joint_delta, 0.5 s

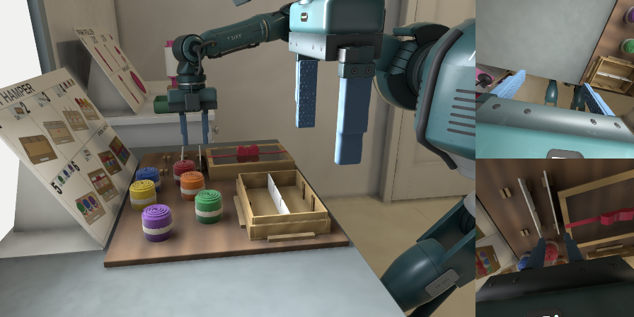R joints 118 47 -125 81 -65 78 -64, 526 -317 97, 0 7 -100, -100 1 0, 36. L joints 124 46 -95 105 118 -103 60, 399 196 254, 0 0 -100, 0 -100 0, 110. Torso joints 244. Base. Camera 527 539 357, -11 -93 -34, -99 13 -3

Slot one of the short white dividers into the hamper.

R446479512339518520373500
